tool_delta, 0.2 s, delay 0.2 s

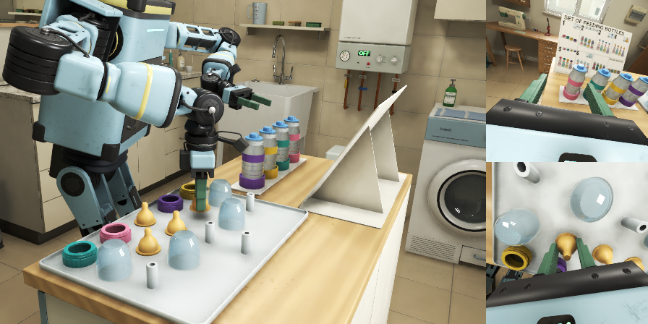R -76 376 878, 0 100 -1, 15 0 -99, 35. L 72 255 1416, 84 18 -51, -52 1 -85, 74. Base. Camera 416, 1 31 95, 100 -5 0

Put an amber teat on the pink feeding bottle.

R519477411500500500490 L500500500 B500500500
